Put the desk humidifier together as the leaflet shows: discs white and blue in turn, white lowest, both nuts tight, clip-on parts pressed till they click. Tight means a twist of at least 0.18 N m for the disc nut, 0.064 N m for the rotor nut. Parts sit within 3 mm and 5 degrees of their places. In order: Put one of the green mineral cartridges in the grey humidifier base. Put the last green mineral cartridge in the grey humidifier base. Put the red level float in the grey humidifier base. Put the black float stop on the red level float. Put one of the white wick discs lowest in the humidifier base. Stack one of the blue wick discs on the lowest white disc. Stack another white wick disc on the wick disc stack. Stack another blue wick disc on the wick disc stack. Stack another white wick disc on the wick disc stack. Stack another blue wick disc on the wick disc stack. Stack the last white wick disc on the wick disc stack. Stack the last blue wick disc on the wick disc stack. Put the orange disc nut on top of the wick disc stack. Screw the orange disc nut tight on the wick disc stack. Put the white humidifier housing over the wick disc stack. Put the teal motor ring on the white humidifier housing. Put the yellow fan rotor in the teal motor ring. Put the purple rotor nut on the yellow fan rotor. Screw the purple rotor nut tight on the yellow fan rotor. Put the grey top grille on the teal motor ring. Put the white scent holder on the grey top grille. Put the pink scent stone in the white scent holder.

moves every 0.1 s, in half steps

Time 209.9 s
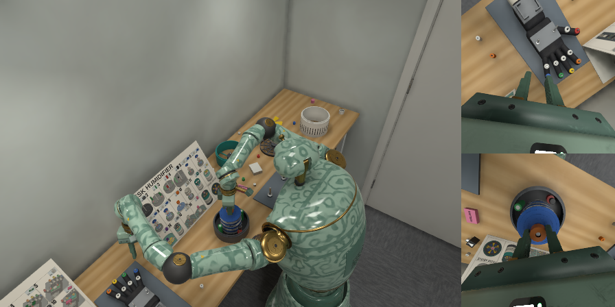C544 R484780455500600499496499400030e524720515 L400775401503594466400500492028e447730367

R500498498502502500500
R502500498500530500500
R502502498500574500500
R502502498498604500500
R502502498498614500500
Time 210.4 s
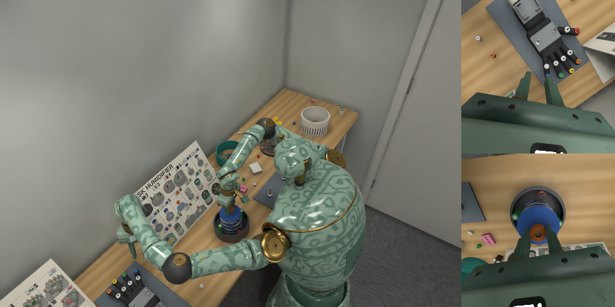C544 R484780455500600500452499412030e523720515 L400775401503594466400500491028e447730367

R502502498498614500500
R502502498498614500500
R502502498498614502500e494514504
R502502498498616502500
R502502498498614500500
